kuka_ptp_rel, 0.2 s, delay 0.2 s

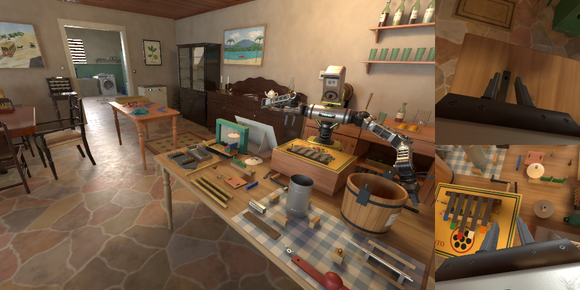R joints 101 58 -70 127 -96 92 57, 422 -184 320, 54 11 -84, 21 -98 0, 37. L joints 60 58 -64 64 -133 79 85, 510 571 55, 10 48 -87, 98 -22 0, 32. Torso joints 382. Base. Camera 1853 239 729, -74 -55 -39, -60 80 2

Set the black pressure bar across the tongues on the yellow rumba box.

L: PTP_REL {A1 -0.85, A2 -0.50, A3 -0.14, A4 -0.90, A5 -0.30, A6 -1.48, A7 0.49}
